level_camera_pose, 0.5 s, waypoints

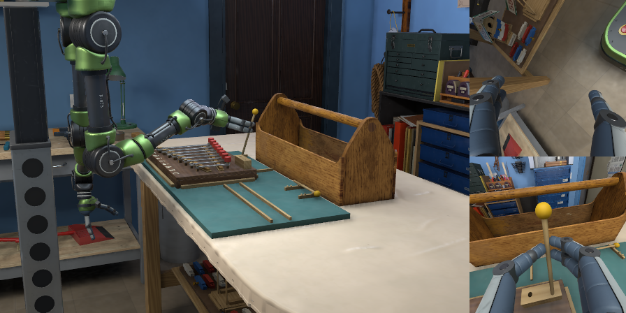R 51 367 1984, 93 30 22, 23 0 -97, 3, tips 0 -11 145, 12 10 146, -12 10 146. L -573 863 2321, 49 84 22, -52 49 -70, 126, tips 0 75 145, 12 -74 147, -12 -74 147. Base. Camera 1528, 0 23 97, 100 0 0
R513592746593530522523500403003t500500500i500500500m500500500 L357716830549584522448549430126t500500500i500500500m500500500 B500500500

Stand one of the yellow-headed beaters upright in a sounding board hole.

R505590756586501551551500414000t500507497i500493497m500494498
